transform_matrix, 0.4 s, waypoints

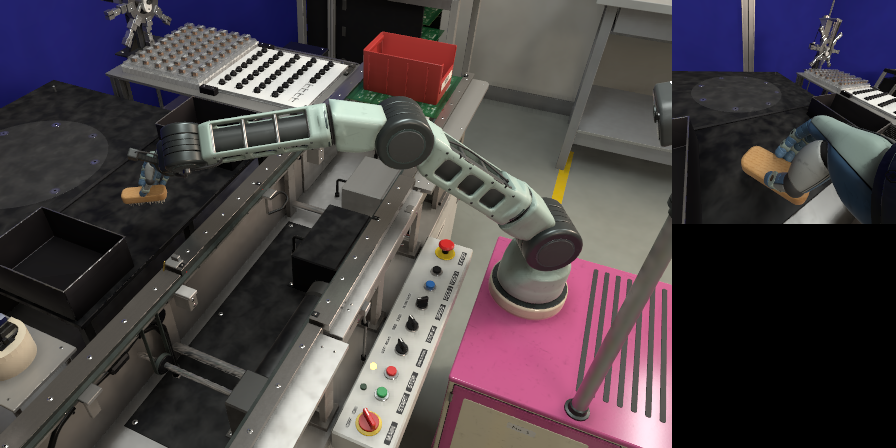R 1086 306 952, 41 30 -86, 63 -78 3, 22, tips 15 21 104, 17 53 105, 3 57 105, -10 56 102, -24 53 92. Camera 307 1012 1687, 31 -69 -66, -91 -42 1
matrix: 0.666 0.626 0.405 1.086 0.552 -0.779 0.298 0.306 0.502 0.025 -0.864 0.952; gripper: 0.022; thumb: 0.015 0.021 0.104; index: 0.017 0.053 0.105; middle: 0.003 0.057 0.105; ring: -0.010 0.056 0.102; little: -0.024 0.053 0.092

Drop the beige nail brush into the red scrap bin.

matrix: 0.677 0.597 0.431 1.071 0.530 -0.801 0.278 0.270 0.511 0.040 -0.859 0.979; gripper: 0.007; thumb: 0.014 0.039 0.099; index: 0.017 0.044 0.102; middle: 0.003 0.052 0.103; ring: -0.010 0.054 0.101; little: -0.023 0.052 0.092
